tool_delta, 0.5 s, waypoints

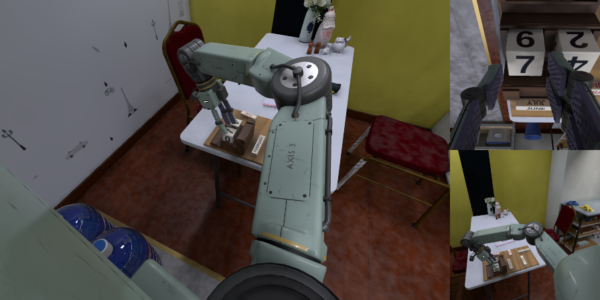R 6 493 551, 39 91 -17, 40 0 92, 44. Base. Head 33 49. Camera 1326, 0 75 66, 100 0 0

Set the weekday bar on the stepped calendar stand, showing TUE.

R481538474496512551540 B500500500 E501500
